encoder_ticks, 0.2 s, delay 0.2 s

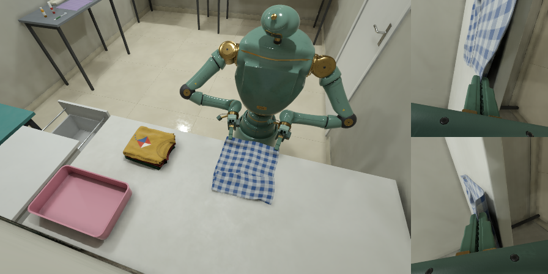R joints 60 43 -113 132 -7 -109 51, 422 -128 29, 95 15 -27, -27 1 -96, 2. L joints 38 44 -90 131 -19 -95 31, 419 125 27, 96 -14 -26, -26 0 -97, 2. Torso joints 262. Base. Camera 1157 1 964, -59 -22 -78, -31 95 -3
2727,2535,764,3546,1966,806,2624,2,2477,2554,1027,3538,1827,962,2401,2,262,0,0,2048

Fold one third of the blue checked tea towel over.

2824,2565,845,3633,2174,833,2543,0,2550,2560,1125,3628,2085,920,2305,0,262,0,0,2048
